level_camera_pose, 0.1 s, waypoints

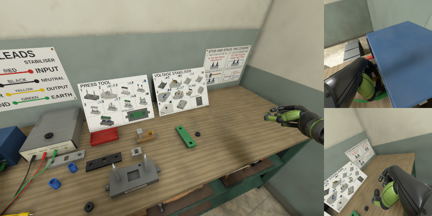R 373 286 360, -50 50 71, 82 1 57, 13, tips 17 27 106, 17 67 108, 7 43 74, -10 41 66, -22 39 60. L -776 575 309, -5 91 42, 93 -10 34, 0, tips 17 -35 106, 18 -57 109, 7 -45 62, -10 -43 56, -22 -41 51. Base. Camera 601, 0 59 81, 100 0 0
R593571340450550571582501557013t500500500i500500500m500500500r500500500l500500500 L306644327495591542593490534000t500500500i500500500m500500500r500500500l500500500 B500500500

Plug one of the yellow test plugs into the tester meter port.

Rr500500499l500500499 L306644327494590542593490534000t500501500i500500501
